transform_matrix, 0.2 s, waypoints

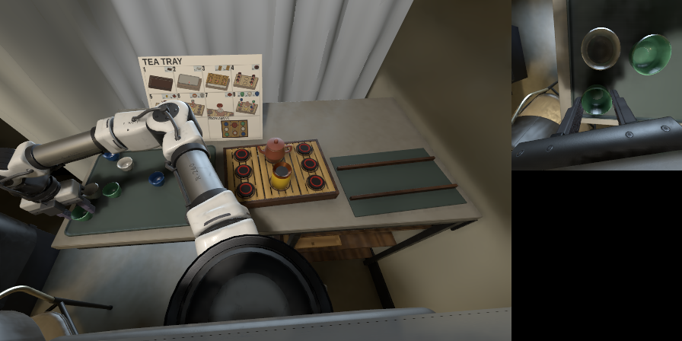R 526 499 40, 0 1 -100, 31 -95 -1, 47. Base. Camera 242 -5 607, 58 -4 -82, -6 -100 0
matrix: 0.949 0.314 -0.001 0.526 0.314 -0.949 0.008 0.499 0.001 -0.008 -1.000 0.040; gripper: 0.047
base: 0.000 0.000 0.000

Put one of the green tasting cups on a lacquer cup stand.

matrix: 0.950 0.314 -0.001 0.526 0.314 -0.949 0.008 0.496 0.002 -0.008 -1.000 0.056; gripper: 0.043
base: 0.000 0.001 0.000
